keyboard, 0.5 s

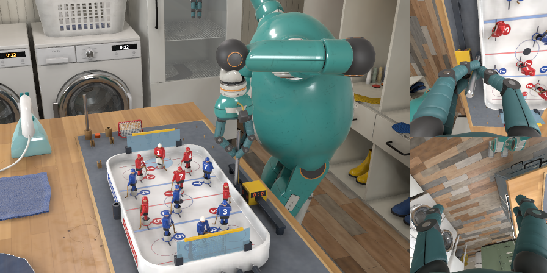R -30 405 1988, -1 100 0, 3 0 -100, 126, tips 0 -75 146, 12 74 147, -12 74 147. L 78 554 1089, 6 100 -1, -98 6 -19, 0, tips 0 6 145, 12 -5 147, -12 -4 146. Base. Camera 718, 0 43 90, 100 -1 0

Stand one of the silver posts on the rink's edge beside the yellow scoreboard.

L> f11
